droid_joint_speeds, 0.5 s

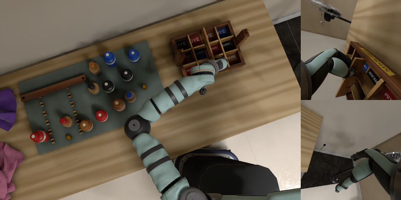R joints 126 121 -97 131 -124 89 -152, 418 -405 1052, 0 0 -100, 96 -30 0, 81, tips 13 -10 103, 18 89 104, 3 90 105. L joints 70 51 -54 97 80 -59 -6, 610 99 874, 42 10 -90, -29 96 -3, 1, tips 13 -32 104, 18 -46 105, 4 -46 105. Torso joints 182. Base. Camera 315 356 1978, 12 0 -99, 1 -100 0

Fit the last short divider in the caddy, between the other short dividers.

[0.00, 0.00, 0.00, 0.00, 0.00, 0.00, 0.00, 0.00, 0.000, 0.000, 0.000, 0.000, 0.000, 0.000, 0.000, 0.000, 0.000, 0.01, -0.01, 0.00, -0.05, 0.13, -0.01, -0.05, 1.00, 0.000, 0.000, 0.000, 0.000, 0.000, 0.000, 0.000, 0.000, 0.000, 0.000, 0.000, 0.000, 0.000]
